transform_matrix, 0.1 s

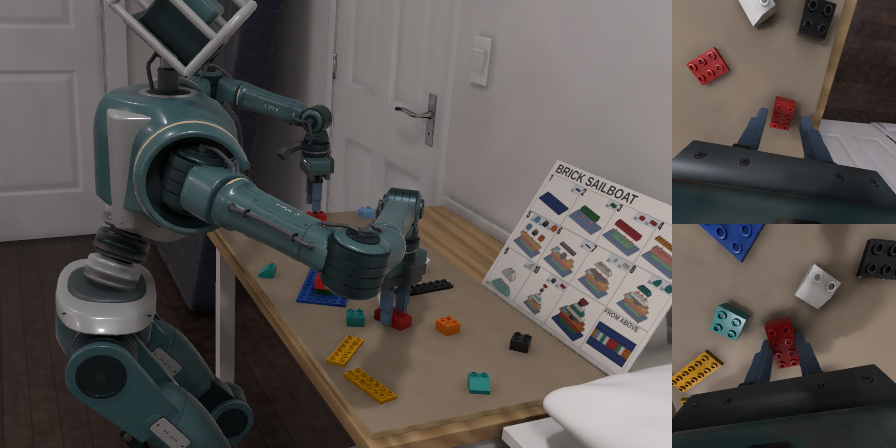R 410 -208 28, 0 1 -100, 86 51 1, 31. L 398 358 61, 1 0 -100, -1 100 0, 46. Base. Camera -66 -1416 650, 27 91 -33, 96 -27 5
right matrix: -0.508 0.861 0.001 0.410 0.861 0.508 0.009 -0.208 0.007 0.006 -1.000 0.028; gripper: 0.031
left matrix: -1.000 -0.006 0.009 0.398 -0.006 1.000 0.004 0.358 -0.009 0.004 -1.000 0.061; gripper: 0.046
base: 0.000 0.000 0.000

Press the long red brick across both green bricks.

right gripper: 0.021
